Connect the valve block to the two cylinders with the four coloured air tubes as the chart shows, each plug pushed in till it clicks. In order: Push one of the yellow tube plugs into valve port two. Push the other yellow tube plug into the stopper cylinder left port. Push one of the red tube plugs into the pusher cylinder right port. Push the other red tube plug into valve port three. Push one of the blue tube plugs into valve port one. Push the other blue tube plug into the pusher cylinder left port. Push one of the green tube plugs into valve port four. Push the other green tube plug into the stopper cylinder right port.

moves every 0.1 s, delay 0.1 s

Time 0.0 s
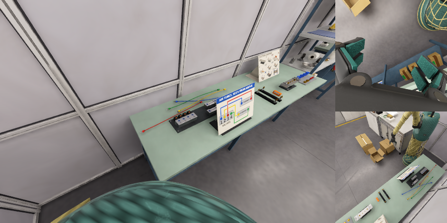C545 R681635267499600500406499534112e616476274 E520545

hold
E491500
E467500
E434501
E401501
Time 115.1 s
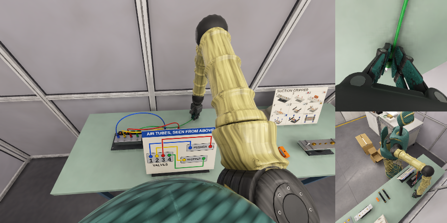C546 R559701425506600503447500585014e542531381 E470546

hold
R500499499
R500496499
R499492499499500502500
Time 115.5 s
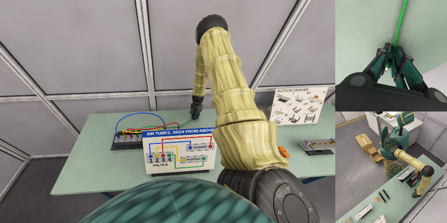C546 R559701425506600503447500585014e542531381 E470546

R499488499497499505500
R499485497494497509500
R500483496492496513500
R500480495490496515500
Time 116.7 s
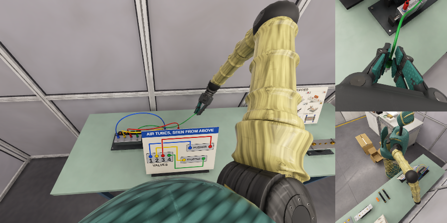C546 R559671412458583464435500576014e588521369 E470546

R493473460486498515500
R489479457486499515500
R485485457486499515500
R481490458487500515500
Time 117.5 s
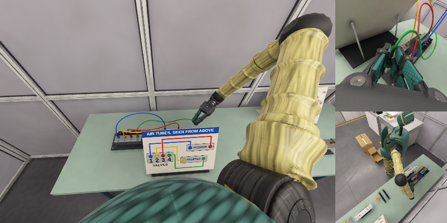C546 R546659378430540441436500577014e611528361 E470546

R461508476491511513500
R460512481493514512500
R459516484494516510500
R463518488495517509500
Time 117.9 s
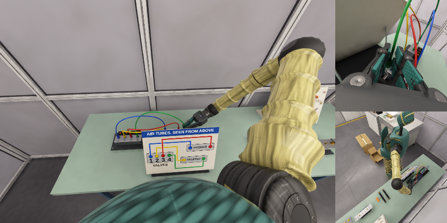C546 R529663368415519450449500586014e620543361 E470546

R469518493497518508500
R478516496498516506500
R486514497498513504500
R492509498499509503500
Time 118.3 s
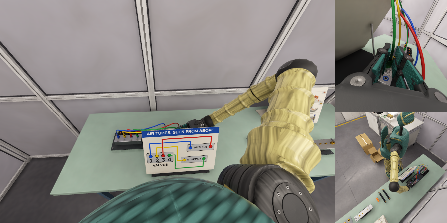C546 R517671366405507470470500595014e628562359 E470546

R496504498
hold
hold
hold
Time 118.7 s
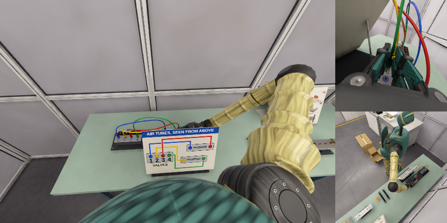C546 R516672365403505476476500597014e630566358 E470546

hold
hold
hold
hold
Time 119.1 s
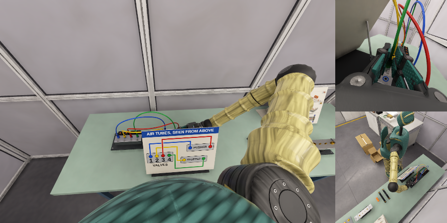C546 R516672365403505476476500597014e630566358 E470546

hold
hold
hold
hold
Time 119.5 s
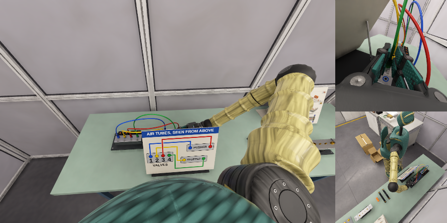C546 R516672365403505476476500597014e630566358 E470546

hold
hold
hold
R498506503500500498500
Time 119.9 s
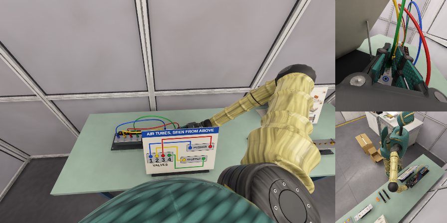C546 R516672365403505476476500597014e630566358 E470546

R496512505501500496500
R496514504
R499512501500500498500
R500508500
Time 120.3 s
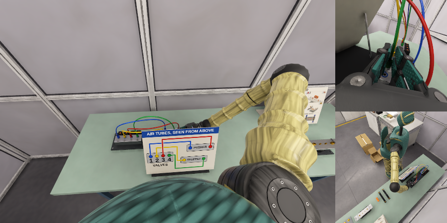C546 R515677367403508475475500597014e626567361 E470546

R500505499
R499504499
R499504499
hold
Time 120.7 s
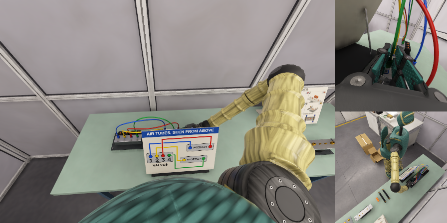C546 R515680367403509475475500597014e624568362 E470546

hold
hold
R500504500
R500506500
R500508500
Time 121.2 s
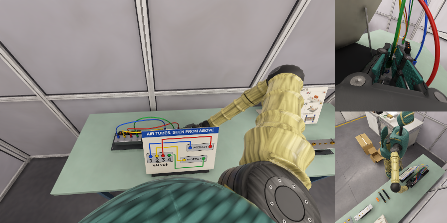C546 R515680367403509475475500597014e624569363 E470546

R499508499
R499509499
R499507500
R499506500
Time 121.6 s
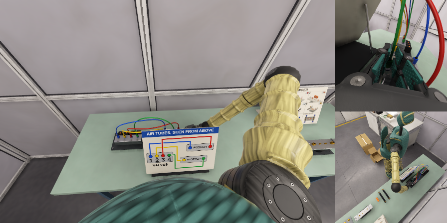C546 R515682367403508475475500597014e622571364 E470546

hold
hold
R499502499
R499499499
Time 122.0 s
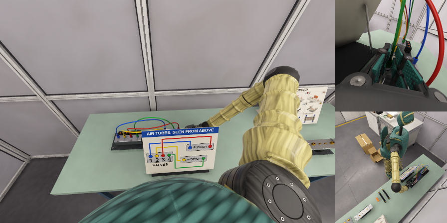C546 R515682367403507475475500597014e622571364 E470546

hold
hold
R499499499500500500516
hold
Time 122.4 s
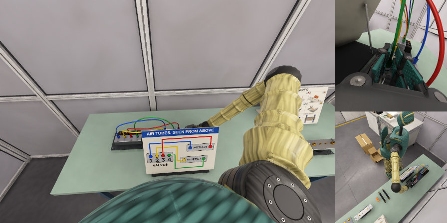C546 R515682367403509475475500597014e623570363 E470546

hold
R500499500
hold
R501500500501500499500
R502500500501500497500
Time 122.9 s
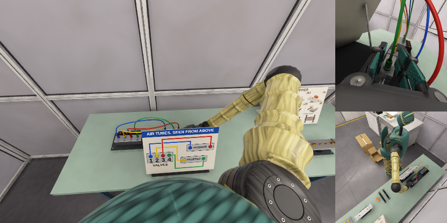C546 R515682367403509475475500597030e623570363 E470546

R505498501501500495500
R507497501502500493500
R510496502503500490500e518486485
R512495502503500488500e526485478
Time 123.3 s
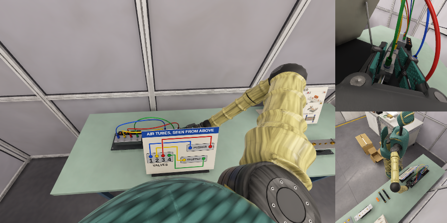C546 R517682367404516476476500597030e625566361 E470546

R512491503502500491500e518486483
R509486504e507481492
R507479506e501475496
R507473508500500499500e493466500
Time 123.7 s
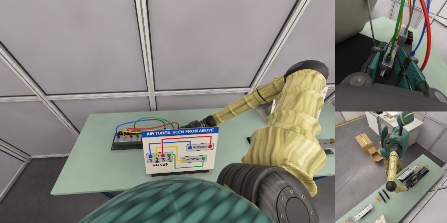C546 R522678369407528477476500597030e633560354 E470546

R507466510e479452507
R506456515e468440510
R504451521500499500500e471442504
R501450525e480451497
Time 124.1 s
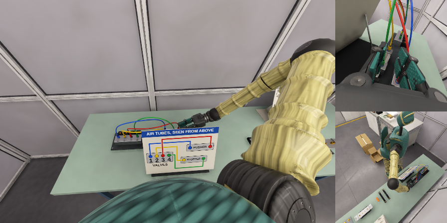C546 R525663374407529477476500597030e626540355 E470546

R501450525
R503449525
R503453523500500502540
R501459519500500502540
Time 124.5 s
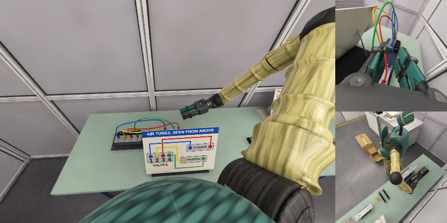C546 R527642385407530477476500597030e619520352 E470546

R500467514500500501540
R500476509500500501534
R500484505
hold
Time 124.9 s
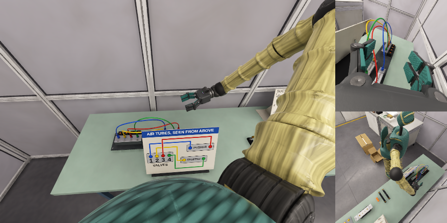C546 R528627391407529477476500597086e617510348 E470546

R500499501
hold
hold
R499499499
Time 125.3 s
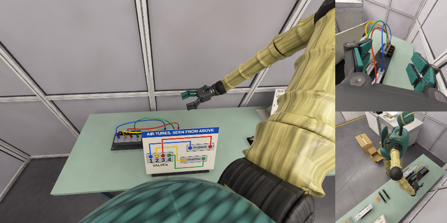C546 R528626392407528477476500597090e616509347 E470546

hold
hold
hold
hold
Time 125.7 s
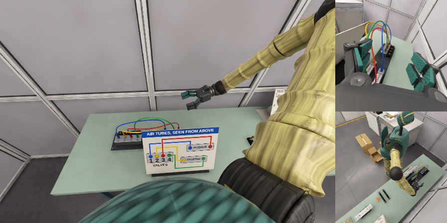C546 R528626392407528477476500597090e617509348 E470546

hold
hold
hold
hold
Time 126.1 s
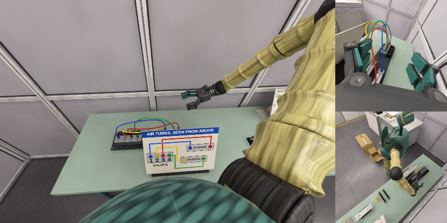C546 R528626392407528477476500597090e616509348 E470546

done
